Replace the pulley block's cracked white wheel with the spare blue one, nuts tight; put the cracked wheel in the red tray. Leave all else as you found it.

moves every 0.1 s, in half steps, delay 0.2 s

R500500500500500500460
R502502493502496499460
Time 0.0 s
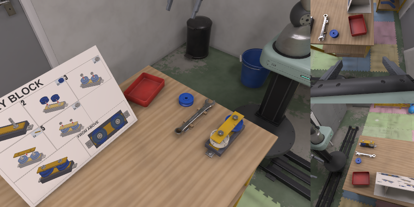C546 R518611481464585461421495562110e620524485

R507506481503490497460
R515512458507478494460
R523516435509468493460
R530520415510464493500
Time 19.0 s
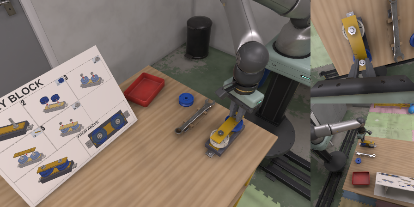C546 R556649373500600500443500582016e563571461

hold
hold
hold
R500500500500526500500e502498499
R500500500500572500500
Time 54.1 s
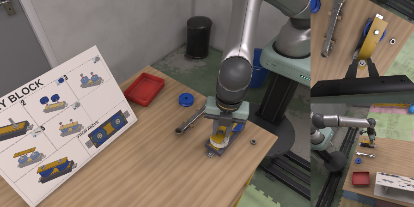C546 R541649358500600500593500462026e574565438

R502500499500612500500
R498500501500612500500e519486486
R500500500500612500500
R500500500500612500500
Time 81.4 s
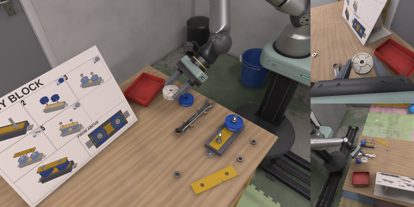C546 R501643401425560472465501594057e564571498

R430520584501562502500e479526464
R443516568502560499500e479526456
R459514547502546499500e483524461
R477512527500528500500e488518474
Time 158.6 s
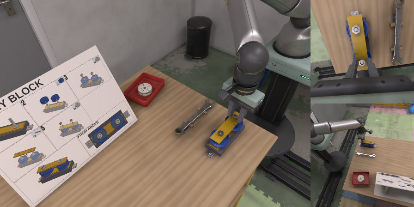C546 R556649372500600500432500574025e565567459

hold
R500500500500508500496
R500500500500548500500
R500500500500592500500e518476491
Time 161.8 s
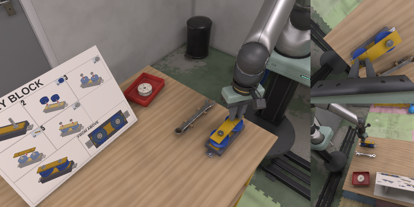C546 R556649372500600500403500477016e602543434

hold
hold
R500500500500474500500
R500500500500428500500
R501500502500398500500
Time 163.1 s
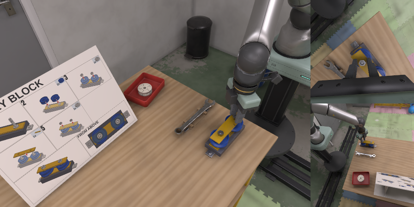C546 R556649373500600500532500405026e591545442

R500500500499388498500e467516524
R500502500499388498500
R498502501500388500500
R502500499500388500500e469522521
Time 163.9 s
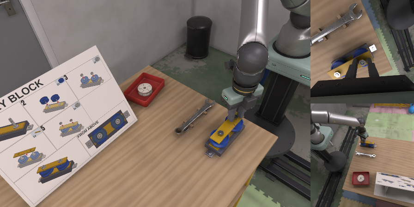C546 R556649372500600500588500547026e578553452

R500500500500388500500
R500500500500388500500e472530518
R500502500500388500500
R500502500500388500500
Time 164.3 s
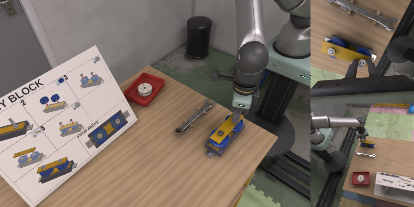C546 R556649372500600500521500598026e572559455

R500500500500388500500e473534516
R500500500500412500500
R500500500500454500500
R502500499500484500487
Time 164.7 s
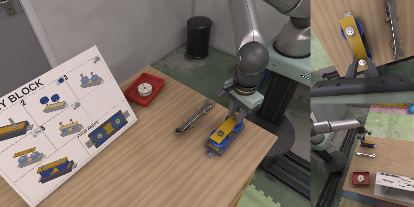C546 R556649372500600500441500581026e566566459

R500500500
hold
hold
R500500500500526500496
R500500500500572500500
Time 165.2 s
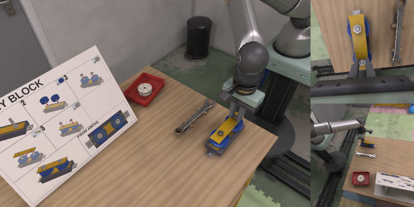C546 R556649373500600500431500573017e565568459

R500500500500604500500e520474490
R500500500500612500500
R500500500500612500500
R500500500500614500500e527470486
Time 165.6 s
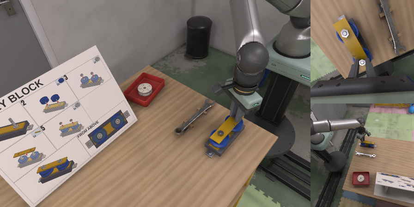C546 R556649373500600500472500596016e567564458

R500500500500614500500
R500500500501614502500
R500500500501612502500e528472482
R501500502500612500500
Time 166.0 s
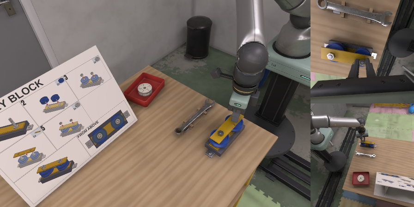C546 R556649372500600500556500583016e574557455

R501500502500612500500
R501500502500614500500
R501500502500614500500e527482480
R501500502502614499500
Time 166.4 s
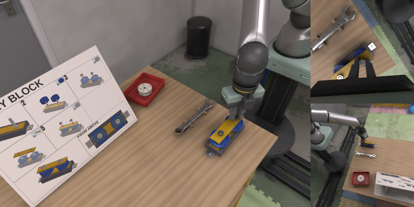C546 R556649372500600500599500511016e580551450

R501500502502612499500
R502500501500612500500
R502500501500614500500
R502500501500612500500e524492481
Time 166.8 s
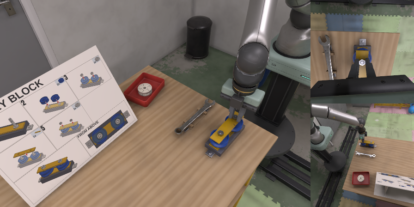C546 R556649372500600500572500431016e587547445

R502500501500612500500
R502500501499612498500
R502500499500614500500
R502500499500614500500
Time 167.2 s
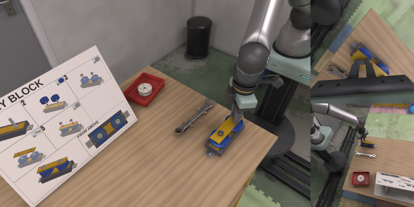C546 R555649372500600500494500400016e593545441

R502500499500612500500e522496481
R502500499500612500500
R502500499500586500500
R502500499500540500500
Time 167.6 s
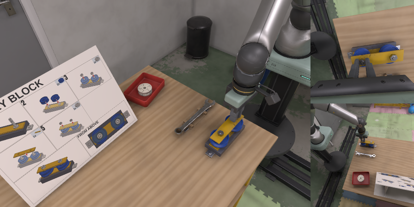C546 R556649373500600500419500441016e599543436

hold
hold
R500500500500500500510
hold
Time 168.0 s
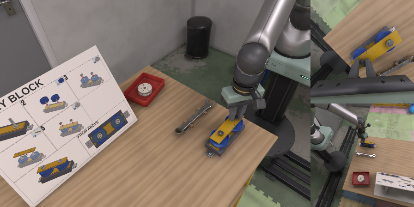C546 R556649373500600500403500477016e602543434

hold
R500500500
R500500500500492500500
R500500500500452500500
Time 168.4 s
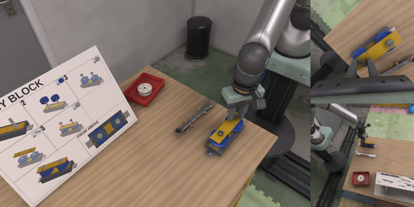C546 R556649373500600500403500477026e602543434

R500500500500408500500
R500500500499390498500
R500500500500388500500e469508523
R500500500500388500500
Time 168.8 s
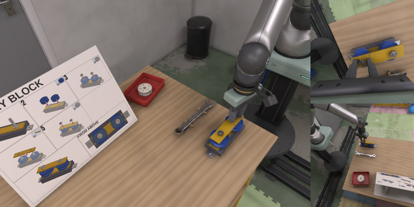C546 R556649372500600500424500435026e600543436

R500500500500388500500
R500500500500388500500
R500500500500388500500e469512521
R500500500500388500500
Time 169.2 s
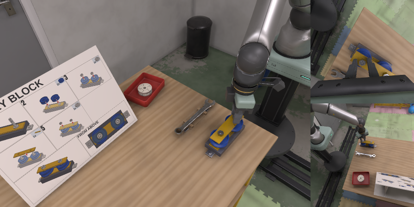C546 R556649372500600500500500400026e594544441

R498502501500388500500
R500500500502390499500
R500500500502388499500e467518522
R500500500500388500500
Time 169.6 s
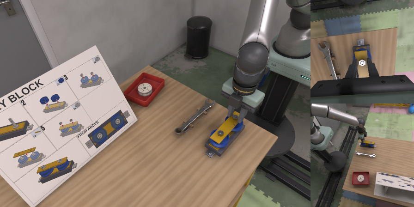C546 R556649373500600500576500435026e587547445

R501502502500388500500
R502500499500388500500
R500500500500388500500e467526522
R500500500500388500500
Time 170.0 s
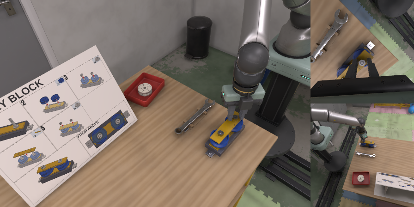C546 R556650373500600500599500516026e581551450

R498502501500388500500
R499500498500388500500
R500500500500388500500e469534517
R500500500500388500500
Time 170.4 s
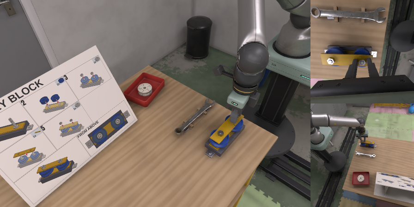C546 R556649373500600500551500586026e574556454

R500500500500388500500
R500500500500388500500
R500502500500396500500e475534513
R500502500500432500500
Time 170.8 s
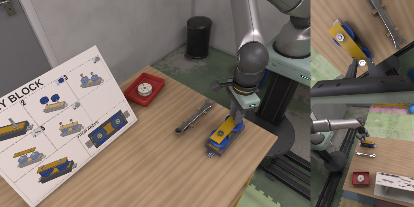C546 R556649372500600500468500595026e568563458

R500500500500472500474
R502500499500492500500
hold
hold
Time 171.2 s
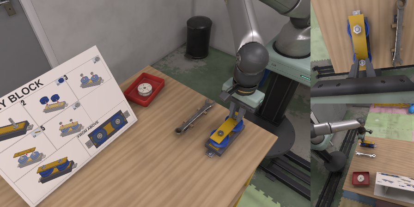C546 R556649372500600500431500573016e564568460

R500500500500508500500
R500500500500546500500
R500500500500588500500
R500500500500606500500e520474488
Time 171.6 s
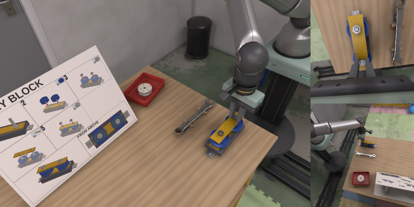C546 R556649372500600500437500577016e565568460

R500500500500608500500
R500500500500608500500
R500500500500608500500
R500500500500608500500e525474485
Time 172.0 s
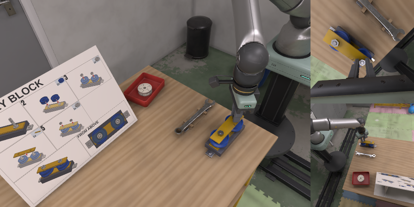C546 R556649372500600500512500599016e569562457

R500500500500608500500
R500500500500606500500
R500500500500608500500
R500500500500608500500e526480482
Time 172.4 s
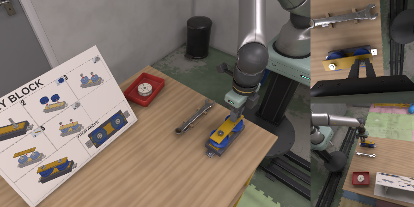C546 R556649372500600500581500558016e575555453

R500500500500608500500
R500500500500608500500
R500500500500608500500
R500500500500608500500e526486482
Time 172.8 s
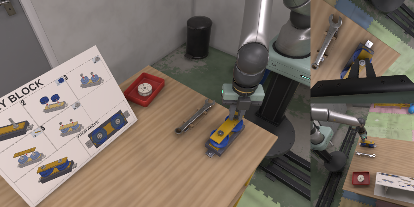C546 R556650372500600500598500479016e582550449

R500500500500608500500
R500500500500608500500
R500500500500604500500
R500500500500594500500
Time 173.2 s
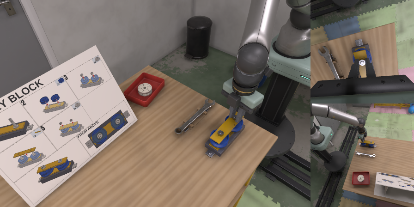C546 R556650372500600500550500413016e588547445

R500500500500582500500e515494487
R500500500500570500500
R500500500500562500500
R500500500500554500500
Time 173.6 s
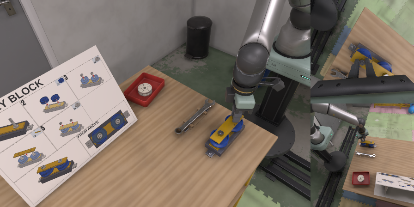C546 R556650372500600500485500401016e593545441

R500500500500544500500
R500500500500528500500
hold
hold
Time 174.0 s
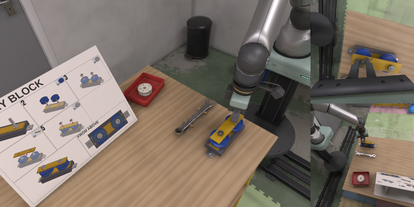C546 R556650372500600500454500411017e596544439

R500500500500506500513
hold
hold
hold
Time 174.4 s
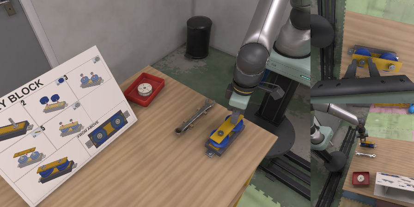C546 R556650373500600500452500413030e596544438

R500498500
R500486500
R500468500
R500450500493500506500
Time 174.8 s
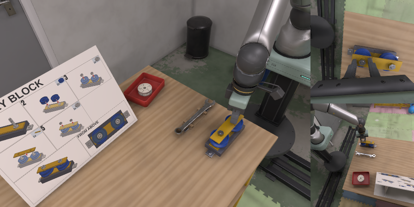C546 R556649372500600500450500413030e596544438

R500438500485500513540
R501428502475500522540
R500424500467500530538
R499426498460500536500
